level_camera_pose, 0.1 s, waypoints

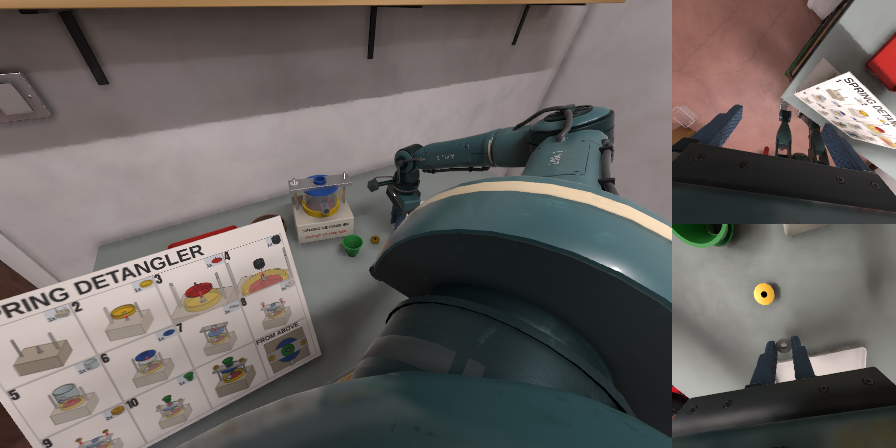R 180 498 567, -1 100 0, -23 0 97, 21. L -482 161 9, 0 100 0, 63 0 78, 110. Base. Head -51 41. Camera 551, 0 66 75, 100 0 0
R545625392499600500477500597021 L379540252500600500563500578110 B500500500 E500500

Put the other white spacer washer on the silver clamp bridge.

R536610396499600499477501597015 E501500
